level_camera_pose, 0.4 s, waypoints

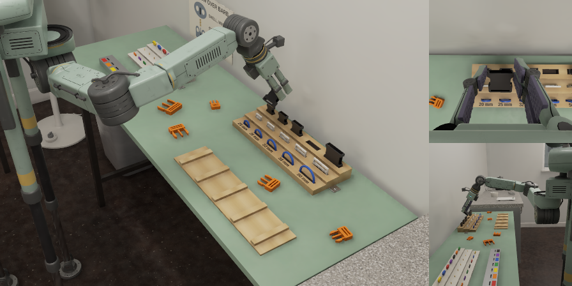R 179 750 1262, 46 84 29, 53 0 -85, 46. Base. Camera 901, 0 60 80, 100 0 0
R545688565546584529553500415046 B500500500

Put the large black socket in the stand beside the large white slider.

R560691542575547547553500415037
